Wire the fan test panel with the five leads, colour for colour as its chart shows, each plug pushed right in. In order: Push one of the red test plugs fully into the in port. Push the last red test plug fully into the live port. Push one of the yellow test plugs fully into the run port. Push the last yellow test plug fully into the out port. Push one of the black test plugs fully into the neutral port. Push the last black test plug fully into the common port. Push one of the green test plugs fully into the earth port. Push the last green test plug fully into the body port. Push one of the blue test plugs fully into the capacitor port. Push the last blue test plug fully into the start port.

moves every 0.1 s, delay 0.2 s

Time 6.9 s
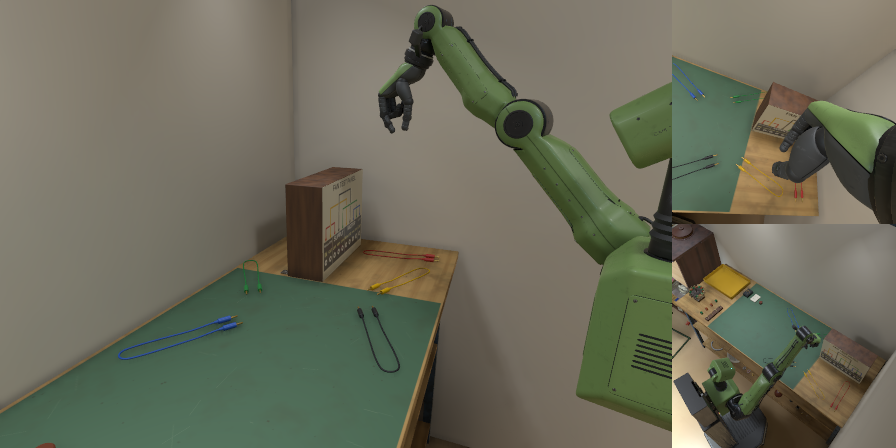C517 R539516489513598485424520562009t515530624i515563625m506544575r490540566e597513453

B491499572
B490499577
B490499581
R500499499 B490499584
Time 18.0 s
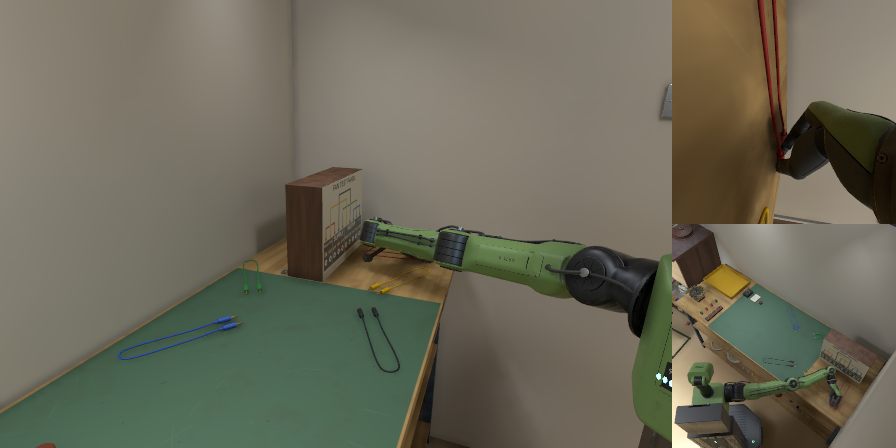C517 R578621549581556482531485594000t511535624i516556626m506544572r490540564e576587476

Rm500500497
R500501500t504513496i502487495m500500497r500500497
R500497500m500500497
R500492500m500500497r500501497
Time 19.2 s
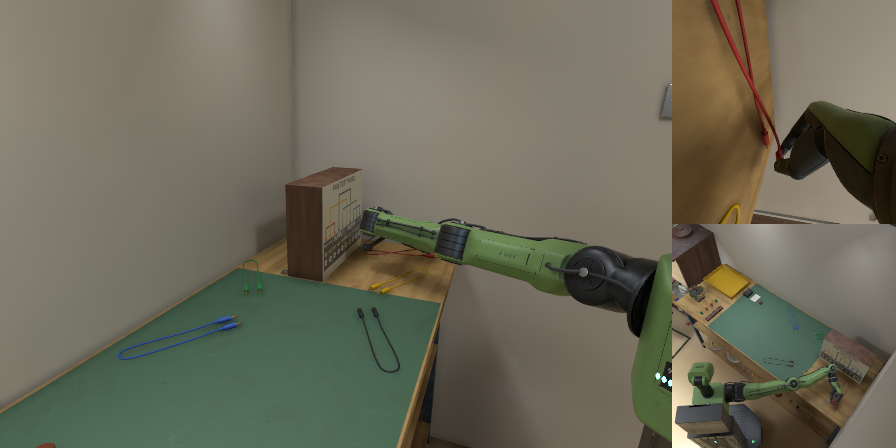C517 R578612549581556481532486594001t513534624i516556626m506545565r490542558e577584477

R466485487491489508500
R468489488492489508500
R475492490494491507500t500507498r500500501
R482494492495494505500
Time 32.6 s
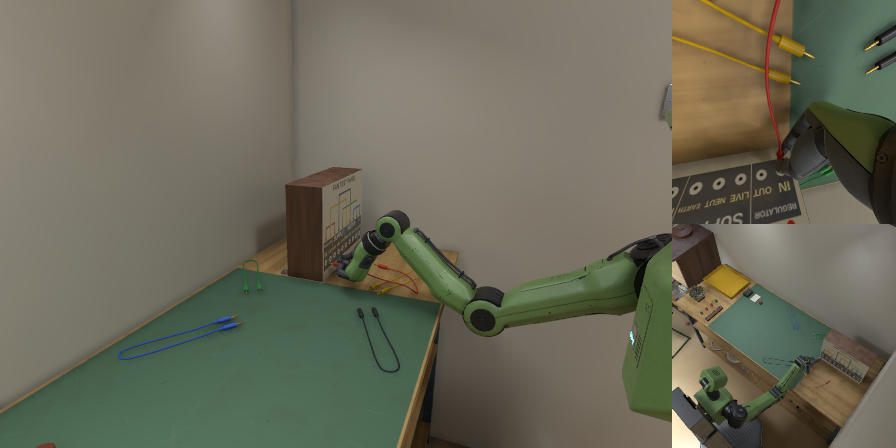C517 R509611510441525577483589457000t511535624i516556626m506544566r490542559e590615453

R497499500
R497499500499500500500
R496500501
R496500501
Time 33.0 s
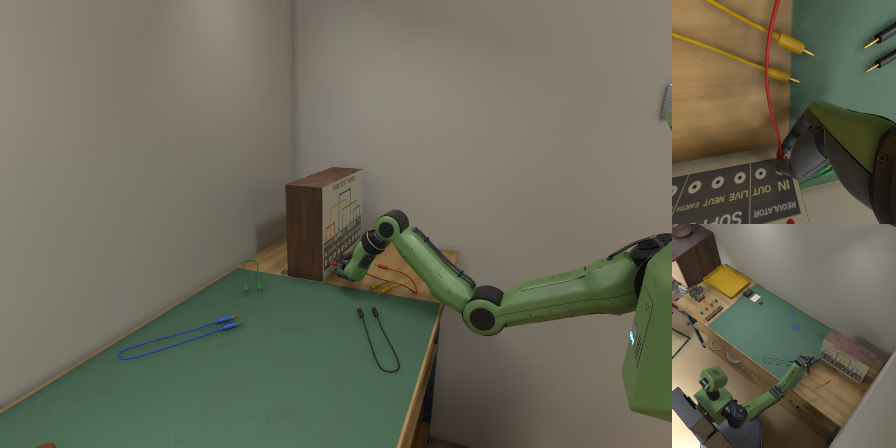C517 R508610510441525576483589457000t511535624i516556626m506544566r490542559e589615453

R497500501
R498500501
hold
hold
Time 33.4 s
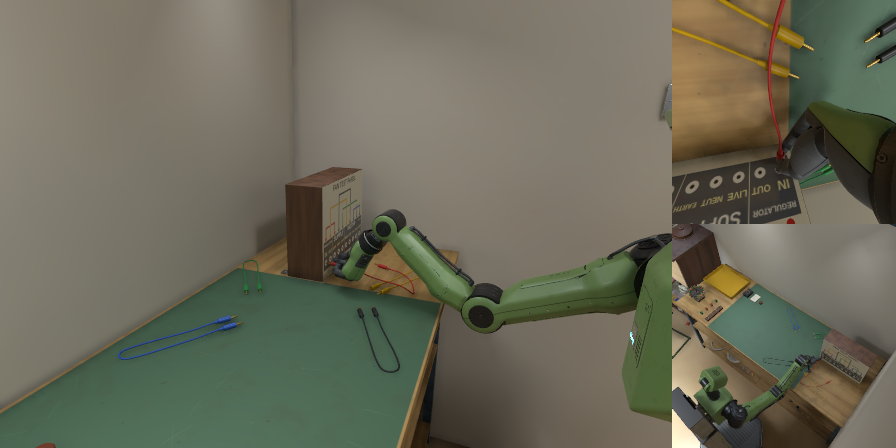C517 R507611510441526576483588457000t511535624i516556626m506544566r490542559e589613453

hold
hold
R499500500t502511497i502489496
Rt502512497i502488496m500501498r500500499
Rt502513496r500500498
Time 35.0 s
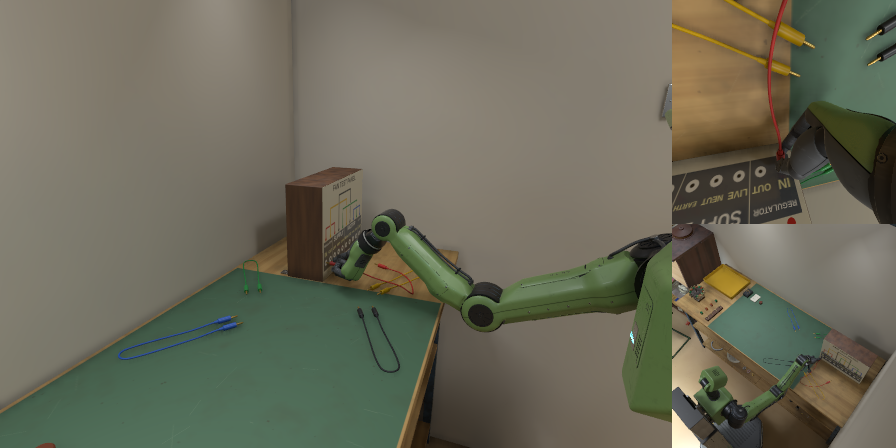C517 R506610511441526576483589457000t511536624i516556626m506545564r490543556e588613453

R498500501
hold
R496499501t502513496i502486495m500500499
R495499502t502515495i503484494
R494499502t502518494i503482492
R494500503500500501500t503520493i503480491
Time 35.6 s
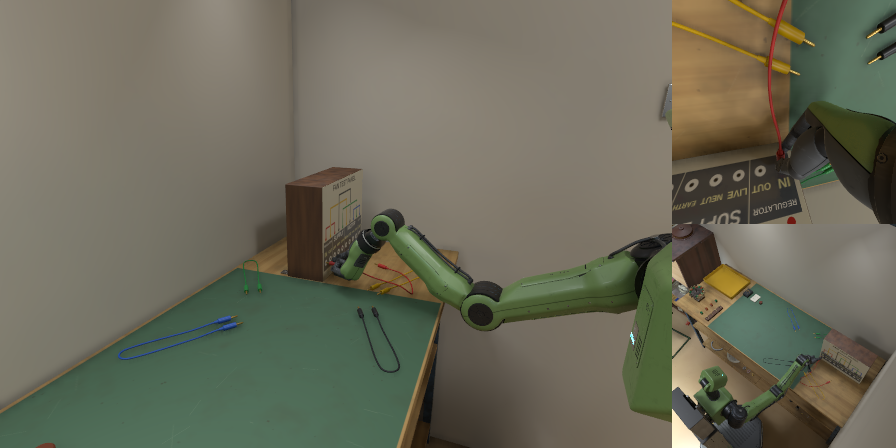C517 R506610511441526576483588457000t512536624i516556626m506545563r490543556e588612453

Rt503522491i503478490
Rt504525490i504476489
hold
hold
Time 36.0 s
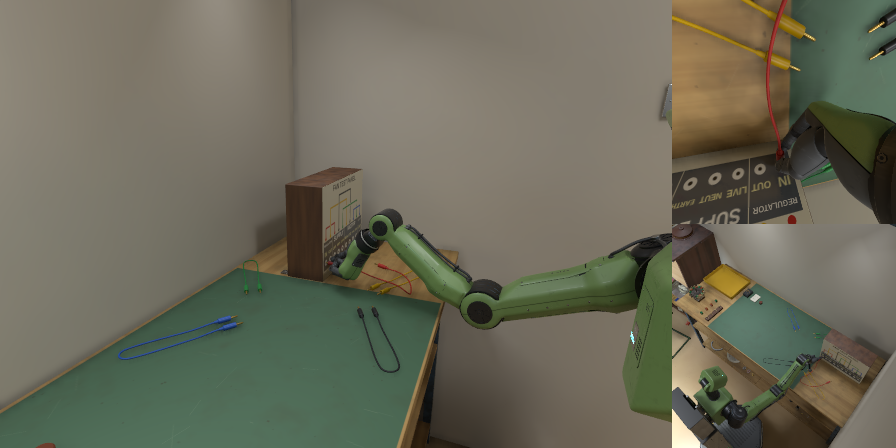C517 R505610511441526577482588457000t511536624i518555626m506545563r490543556e588611454

R499501500500500500500
hold
hold
hold
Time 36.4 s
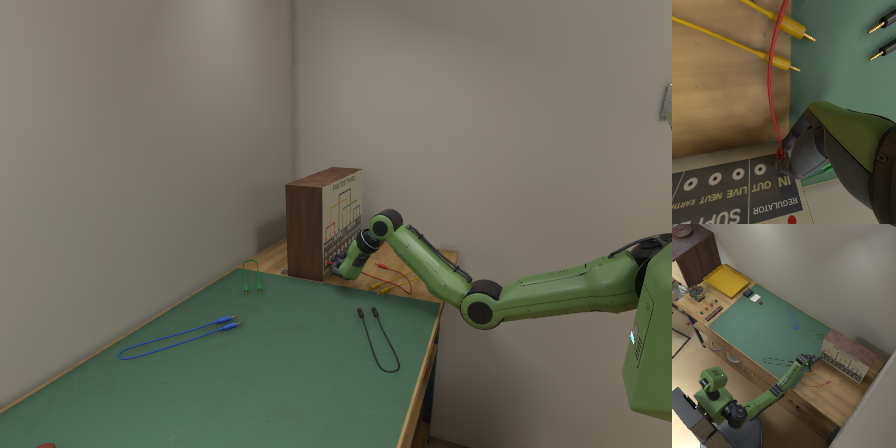C517 R505610511441525577482588457000t510536624i517555626m506545563r490543556e588611454

R499500500
hold
Rt506524490
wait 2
Rt503512496i502487495
R498500501t499500500i500499500
R497500502t500498500i500501500
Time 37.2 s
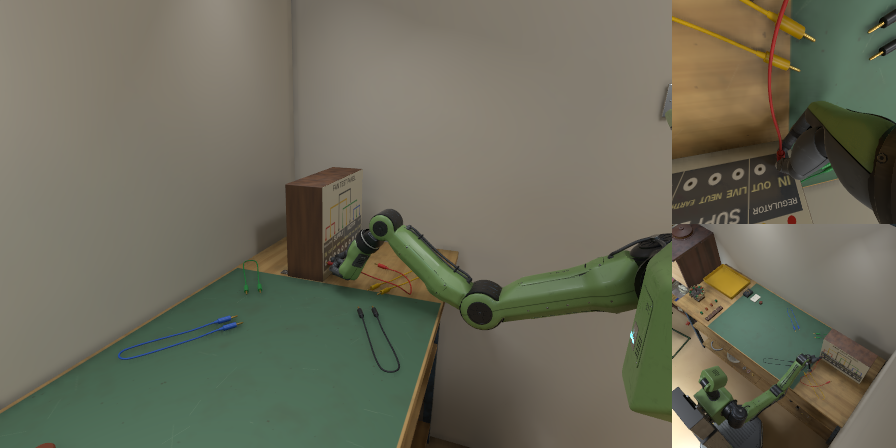C517 R505610511441525577482588457000t510537624i517555626m506545563r490543556e588612454

Rt500498500i499503500
Rt500497500i499503500
R500499500t502496500i499506499m500500502r500499502
Rt503497500m500501504r500499505
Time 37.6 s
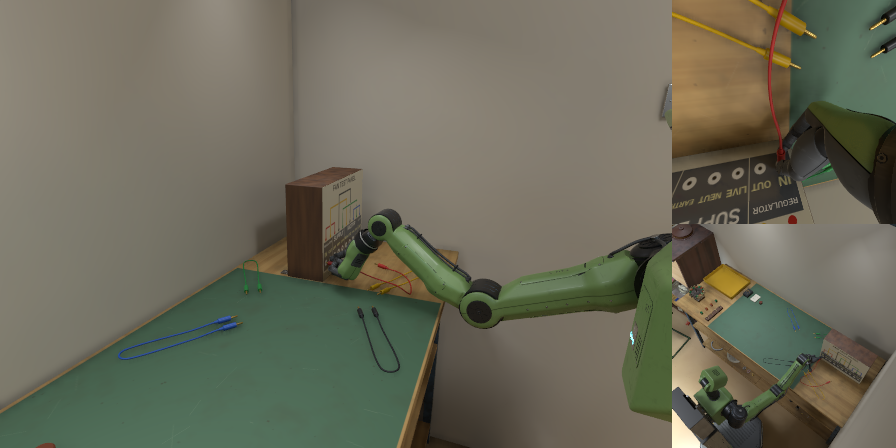C517 R504610512441526577482588457003t510534624i517558626m506545563r490543556e587611454

Rt503499500i499503499m500500505r500499505
Rt503500500m500498508r500499505
Rm500498506r500499505
Rr500499504
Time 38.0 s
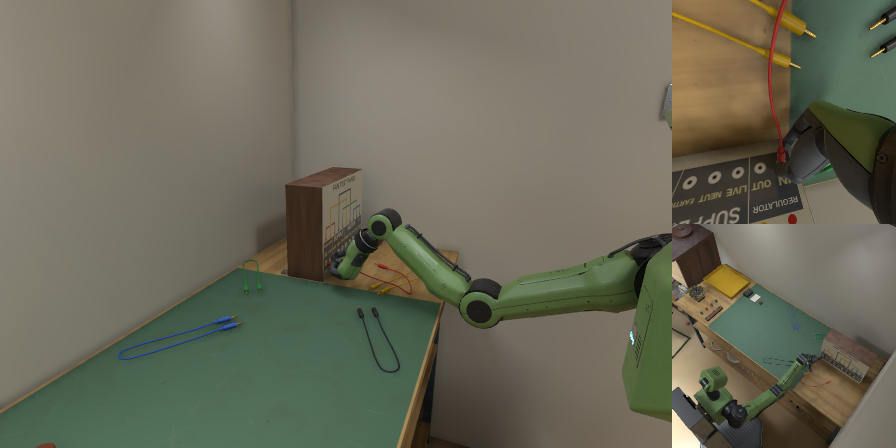C517 R504610512441525577482588457008t513531624i516563625m506545567r490542561e587611454

R502500499m500500502r500499503
R504500498m500500502
R508500497
R510500496
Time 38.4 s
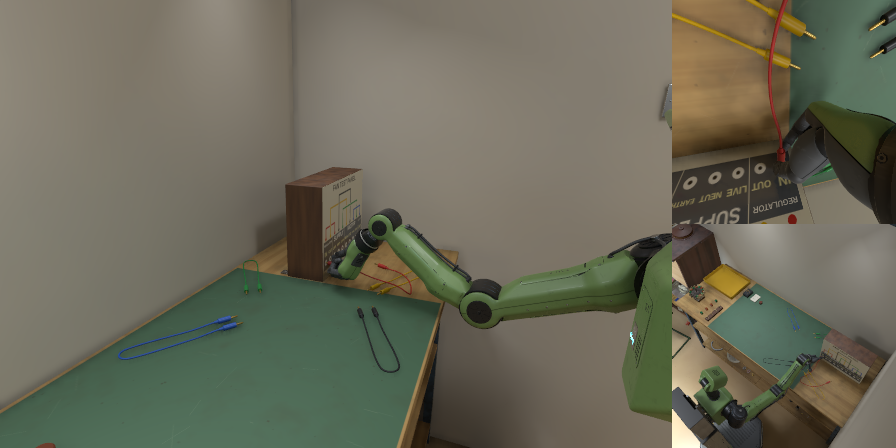C517 R505610511441525577482588457007t514531624i515563625m507543573r490540566e588611454

R510500496
R507500497500500500500
R504500499
hold
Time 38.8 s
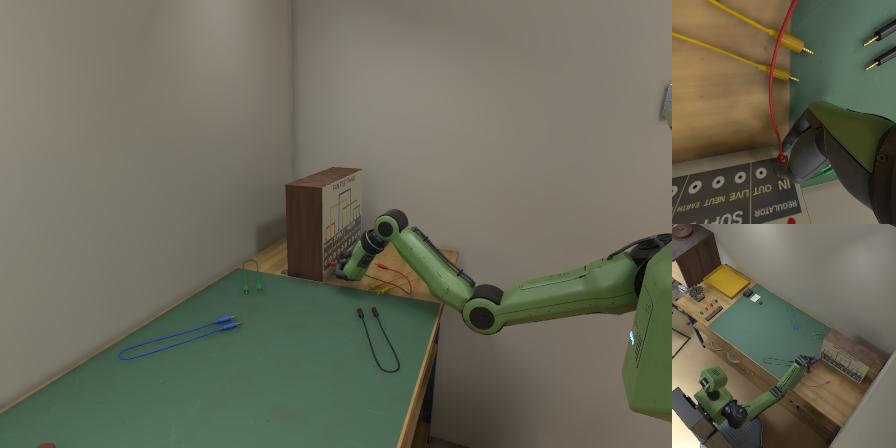C517 R509610510441525577482588457007t514531624i515563625m507543574r490540566e589615453

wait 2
R499500500t500503500i500497500
R498500501
Rt500503500i500496500
Rt500503500i500496500
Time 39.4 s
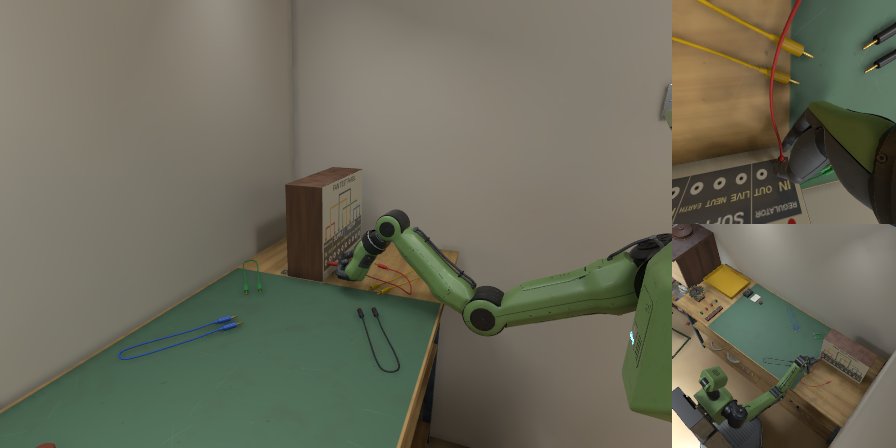C517 R509610510441525577482589457005t515532624i515562625m507543574r490540566e589615453

Ri500496500
Rt500503500i500496500
Rt500503500i500501500
Rt501502499i501497499
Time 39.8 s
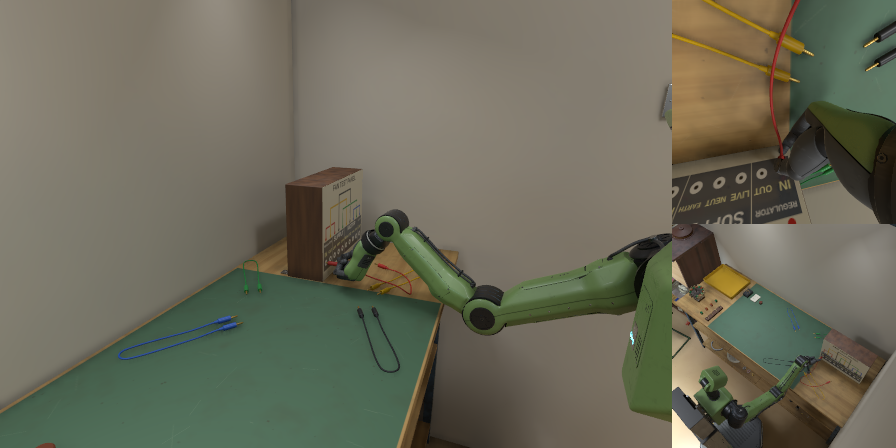C517 R508610510441525577482589457001t515535624i516558625m507543574r490540566e589615453

Rt501505498i501493497m500500497r500500498
Rr500500497
Rt500505499m500500497
Rt500505499m500500497r500500497
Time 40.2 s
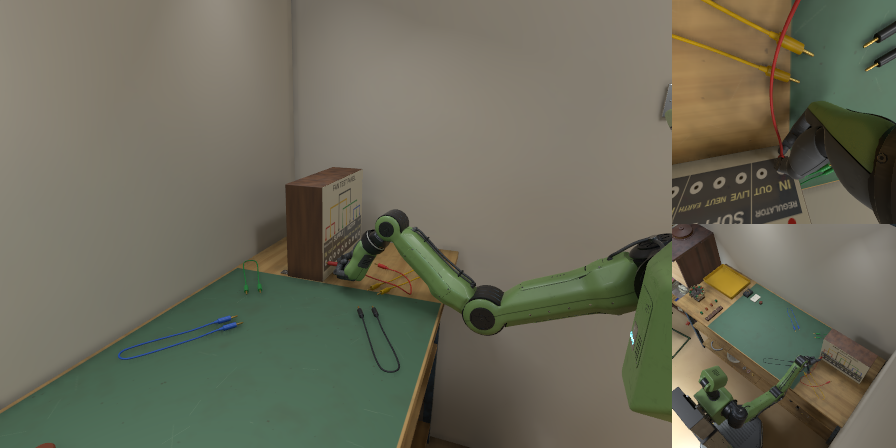C517 R508610510441525577482589457000t515537623i516555624m507543572r490540565e589615453

Rt500506498m500500497r500500497
Ri501495499m500500497
Rm500500497r500501497
Rt500507498i501493498m500500497
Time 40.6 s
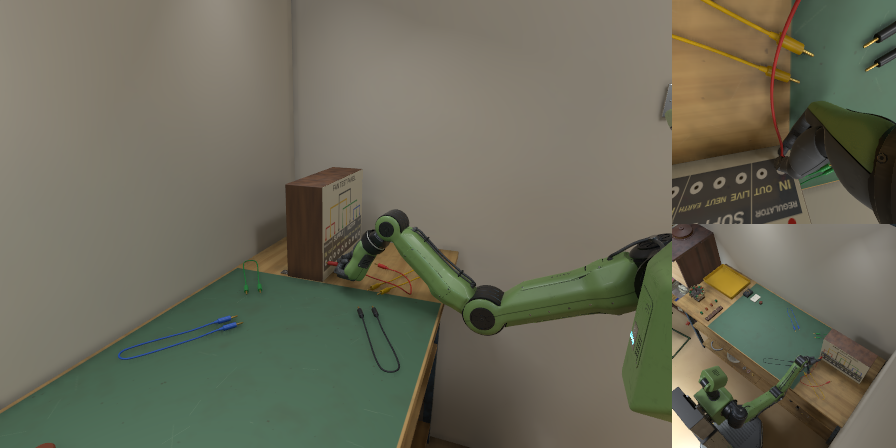C517 R508610510441525577482589457000t515538623i516555624m507544568r490540561e589615453

R497500501t501511497i502490496m500500497r500501497
R495500502t501512496i502488495m500500497r500501498
R494499502t501513496i502487495m500501498r500501498
R493499502t501514495i502486494r500501499
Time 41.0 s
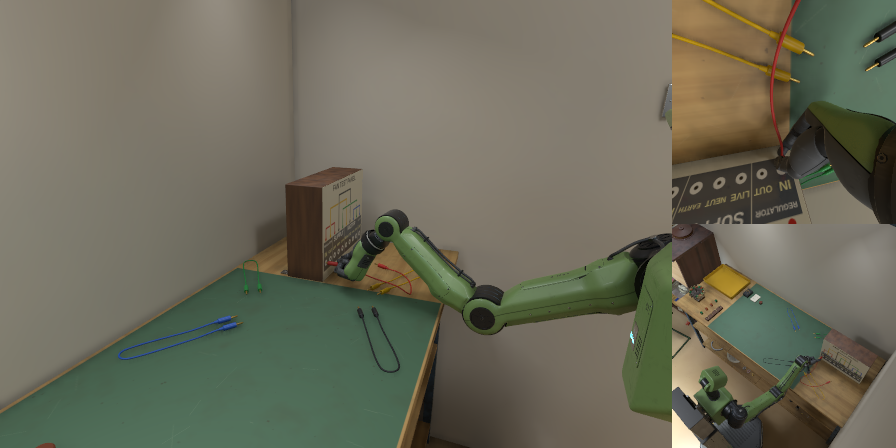C517 R508610510441526577482588457000t516538623i517554624m507544565r490542558e589614453

R491499503t501515494i502485494
R490499503t501516494i502484493
R491498503t501517493i503483492
Rm500500499
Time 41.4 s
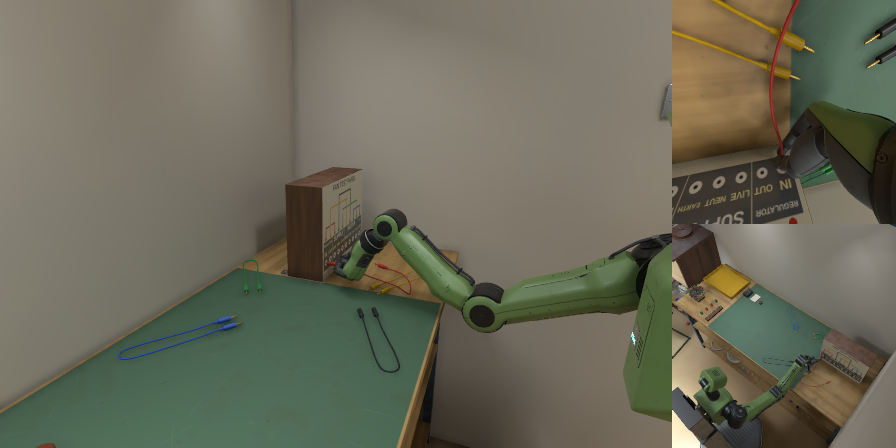C517 R508610511442526577482588456000t517539623i516553624m507545564r490543556e589613453

R491498502
hold
hold
R492498502
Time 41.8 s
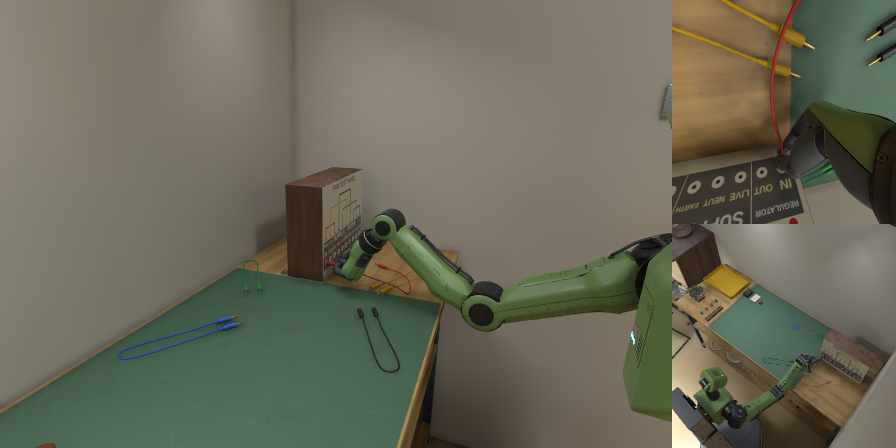C517 R507611511441526577483588456000t517539623i517553624m507545563r490543556e588612454

R491498502500500501500
R491497502
hold
hold
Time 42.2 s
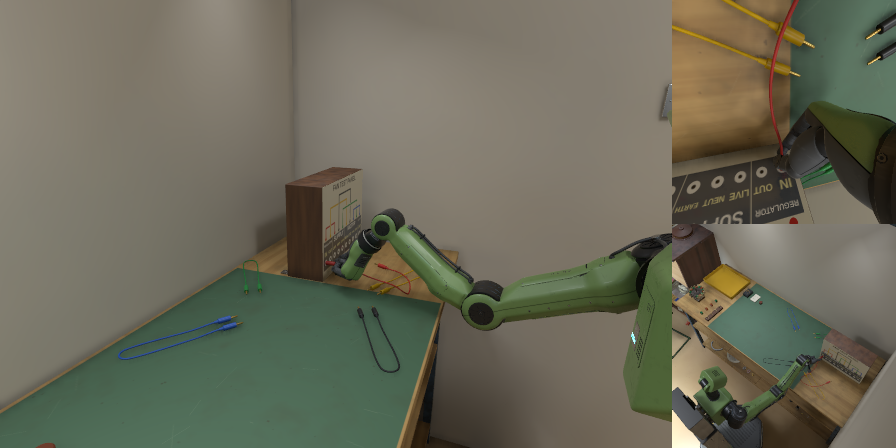C517 R506611511442527577482588456000t518539623i517553624m507545563r490543556e588612454

R495499501t499515494i502485494m500500501
R498499500t498506498i500495498m500498503r500499504
R500499499501499501500t498495501i499506501m500499506r500498508
R501499498t498491501i498510501m499499510r500499507
R501499498t498491501i498511501r500499505
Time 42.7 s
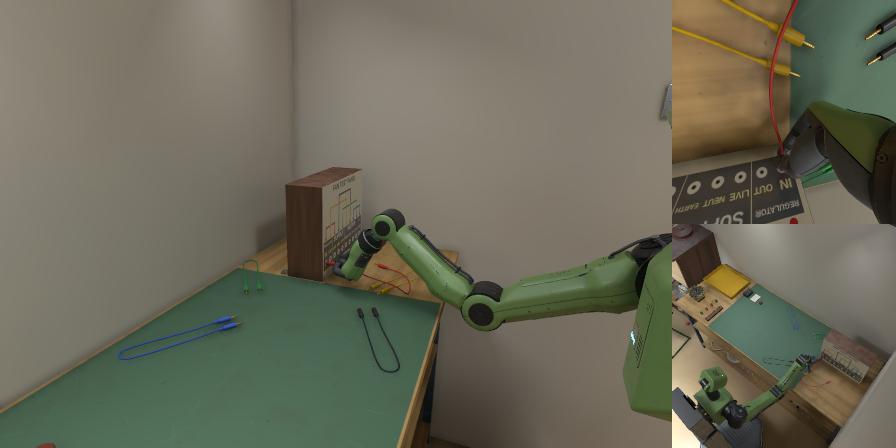C517 R507611511442526577482588456000t517538623i516554624m507543565r490542558e589613453

R501500499500500500500i499508501r500499503
Rt500498500i500502500
R501500501
Rt500501500
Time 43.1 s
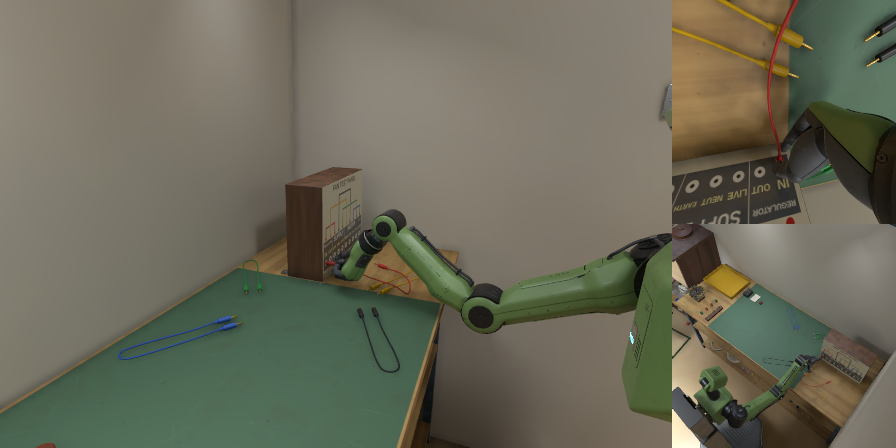C517 R507610510441525577482588457010t515529624i515565625m506543574r490540565e589614453

hold
R501498497
R504495494
R508492491499500500500
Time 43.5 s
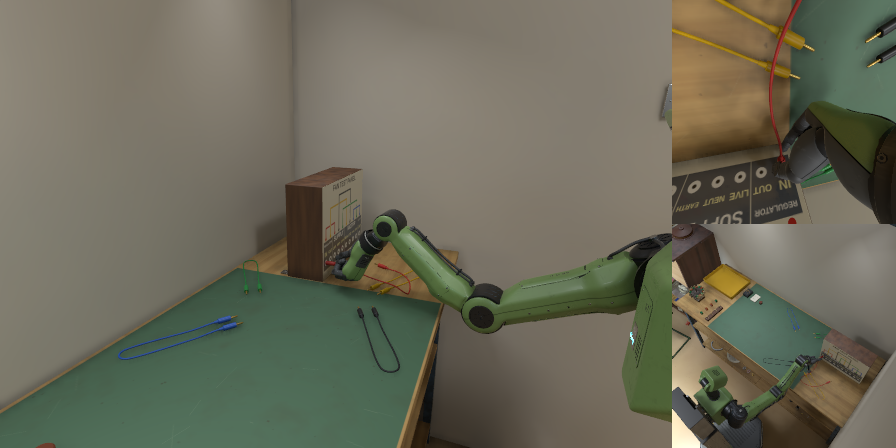C517 R507610510441525577482588457009t515530624i516564625m506543574r490540566e589614453

R511487489
R512485490
R511486493
R514490495499503502500
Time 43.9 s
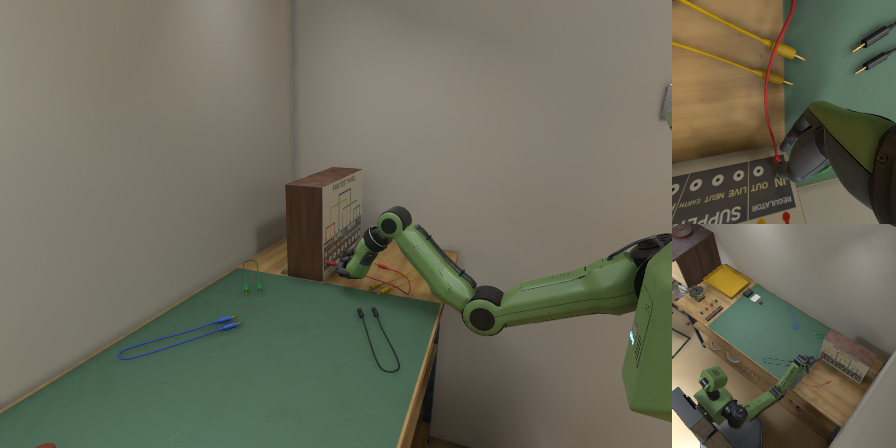C517 R511606507441526576482588456009t515530624i516564625m506543574r490540566e589615452

R522493494497507504500
R526499493495509506500
R523507495494510506500
R516513497495509506500
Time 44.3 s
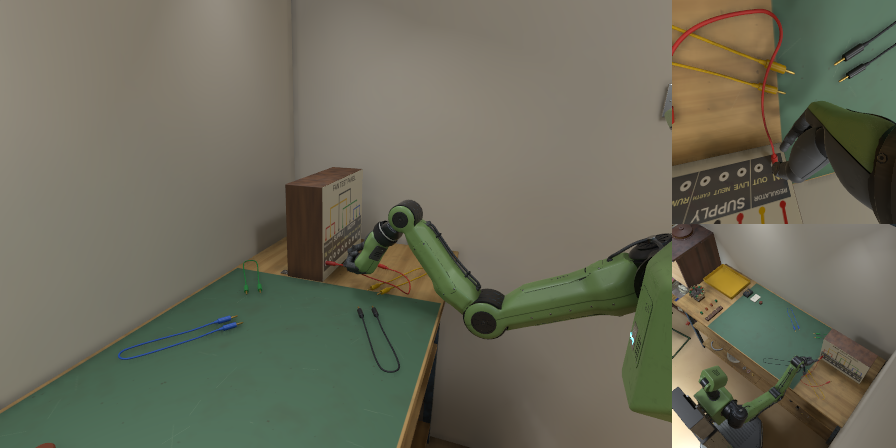C517 R517603504443526578478587455009t515530624i516564625m506543574r490540566e590617452

R511512498496507505500
R507508499497505503500
hold
hold
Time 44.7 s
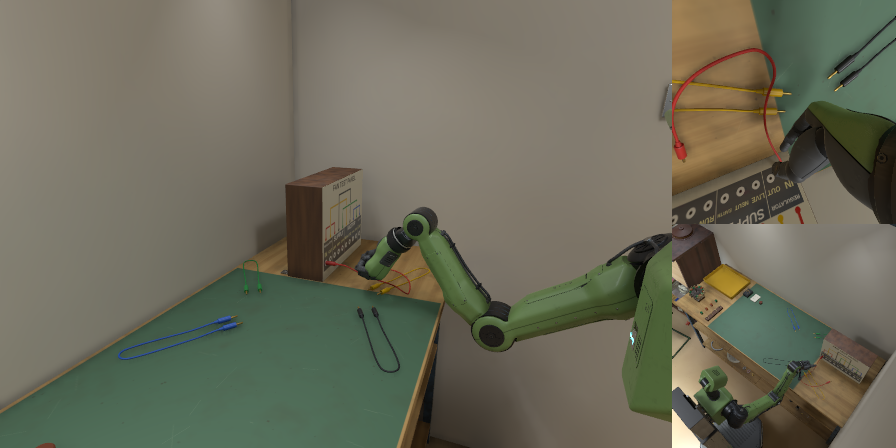C517 R524607502451527583465581453009t515530624i516564625m506543574r490540566e595624451

hold
R500499500
R500495500e500496500
R500491500e500491500
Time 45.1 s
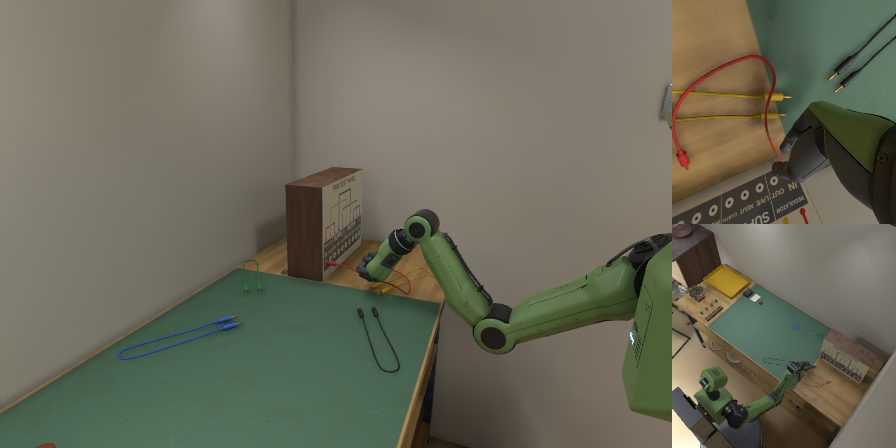C517 R525607502453528584463580453009t515530624i516564625m506543574r490540566e596625451

R500486500e500486500
R500482499e500482500
R500477500e499478500
R500473500e498475501
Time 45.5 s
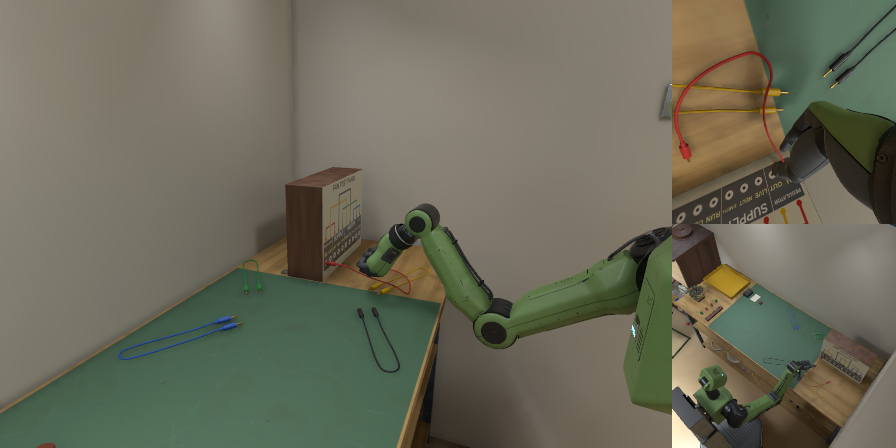C517 R525603503453528584463580453009t515530624i516564625m506543574r490540566e596622451

R500474500e499476501
R500476500e499477500
R500479500e500479500
R500480500e500480500
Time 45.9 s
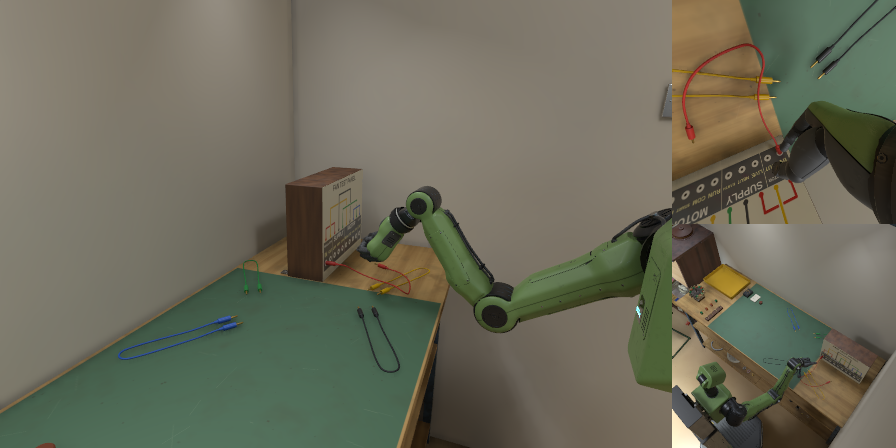C517 R525592503453528584463580453009t515530624i516564625m506543574r490540566e595612451

R500481499e501481499
R500480500e501479499
R500478500e500478500
R500478500e500478500
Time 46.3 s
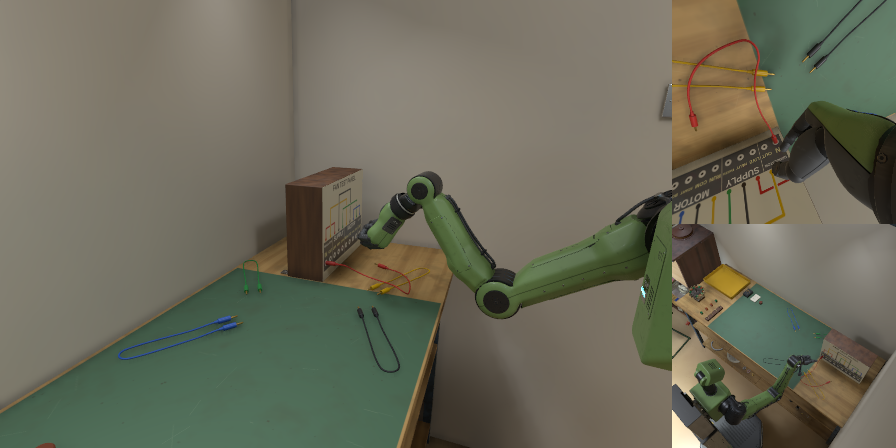C517 R525583502453528584463580453009t515530624i516564625m506543574r490540566e595601451

R500478500e500478500
R500478500e500478500
R500479500e500479500
R500479500e500479500
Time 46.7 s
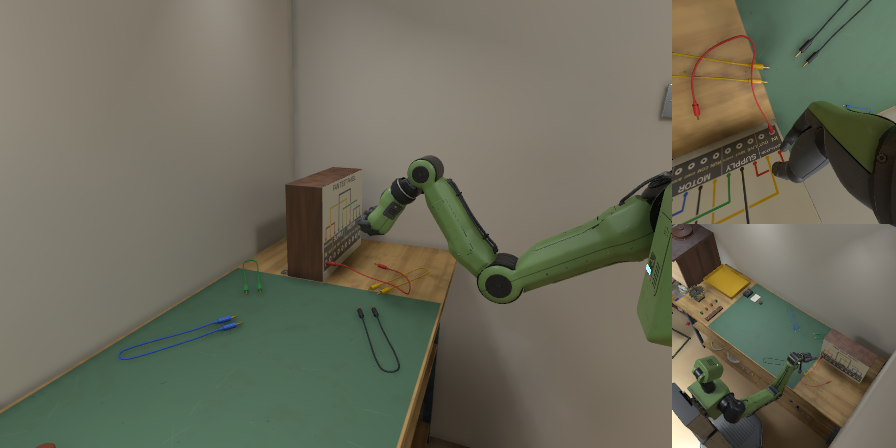C517 R525575503453528584463580453009t515530624i516564625m506543574r490540566e595594451

R500479500e500479500
R500478499e500479500
R500479499e500480500
R500480500e500480500
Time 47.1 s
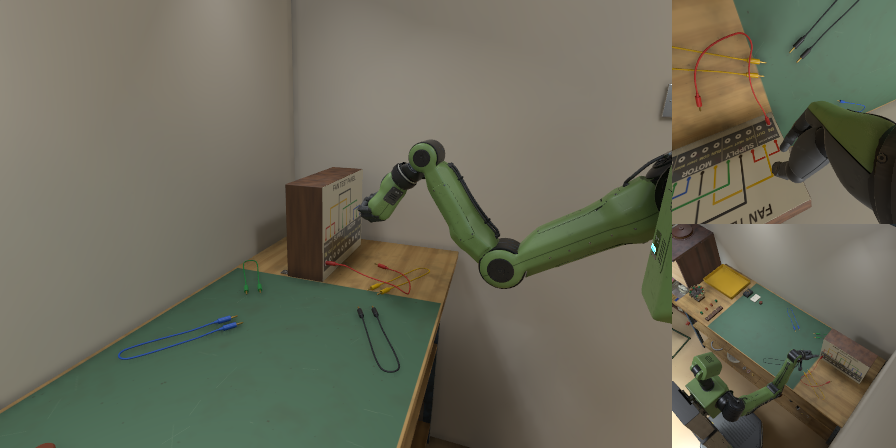C517 R525566503453528584463580453009t515530624i516564625m506543574r490540566e595585451

R500481500e501480500
R500479500e501479500
R500478500e500478500
R500478500e500478500
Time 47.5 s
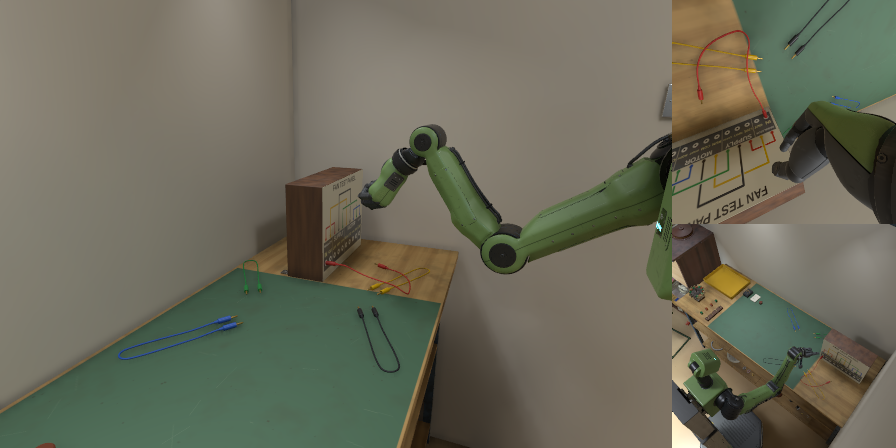C517 R525557503453528584463580453009t515530624i516564625m506543574r490540566e595575451

R500478500e500478500
R500479500e500479500
R500480500e500480500
R500483500e502482499
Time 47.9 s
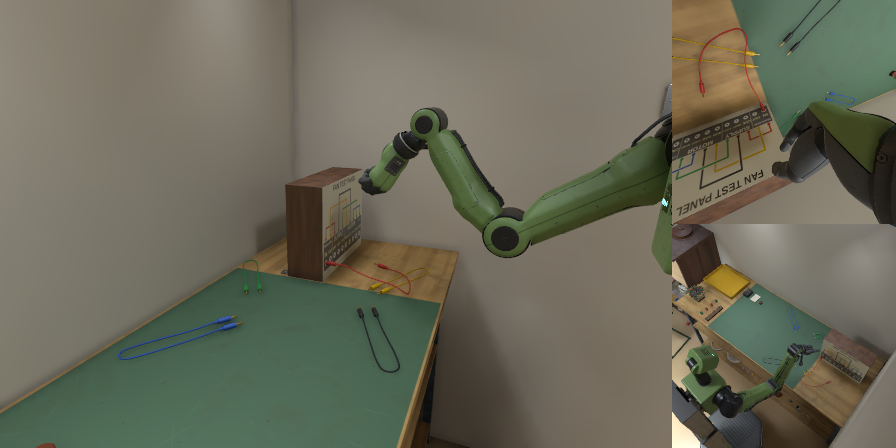C517 R525549503453528584463580453009t515530624i516564625m506543574r490540566e595568451

R500487500e503485498
R500493500
hold
hold
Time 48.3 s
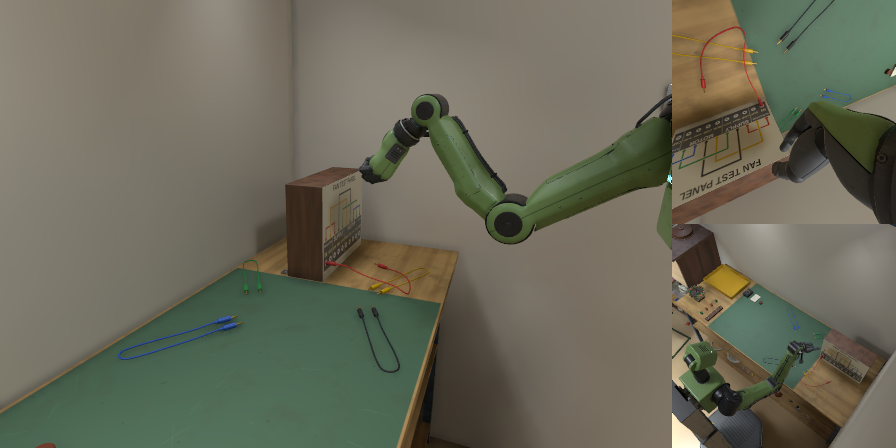C517 R525543503453528584463580453009t515530624i516564625m506543574r490540566e596560451

B500500501
B500500505
R500499499 B500500511
B500500519
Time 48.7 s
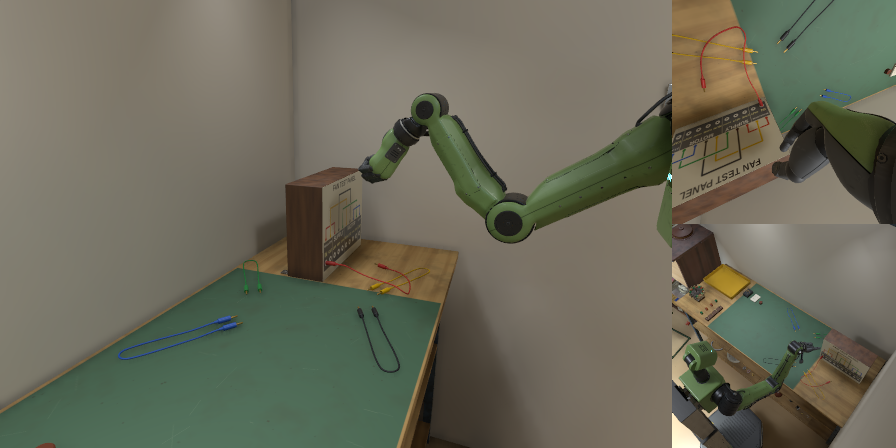C517 R525542502452528583463580452009t515530624i516564625m506543574r490540566e596560451

B500500526
R499500499 B500500532
B500500538
B500500545
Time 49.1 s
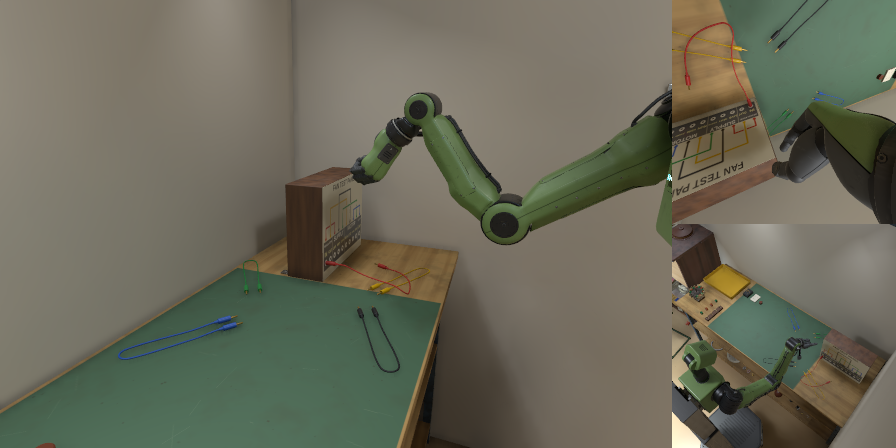C517 R517542495448528581466580450009t515530624i516564625m506543574r490540566e592560448

B500500551
R499499499 B500500556
B500500561
B500500566
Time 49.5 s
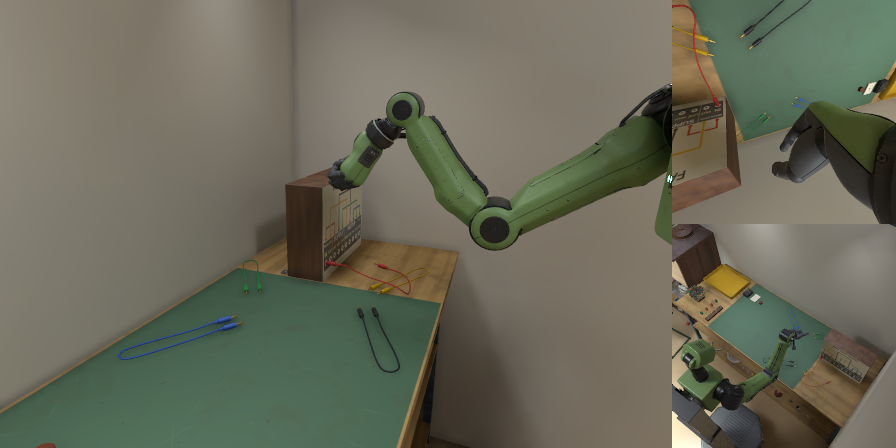C517 R502543477438528573473580446009t515530624i516564625m506543574r490540566e583560441

R500500499 B500500571
B500500575
R500500499500499500500 B500500579
B500500582
